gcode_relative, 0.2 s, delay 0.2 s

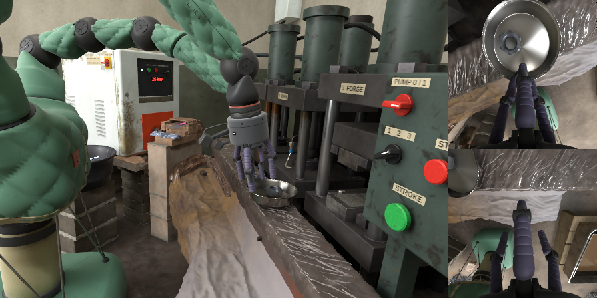R 625 -329 309, 21 1 -98, 52 -85 11, 70. L 694 -131 240, 23 -10 -97, 7 -99 12, 25. Camera 432 -886 529, 20 95 -26, 98 -20 4

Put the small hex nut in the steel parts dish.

T2 G91 G1 X0.6 Y-1.8 Z0.2 A0.0 B0.0 C0.0 S13.8
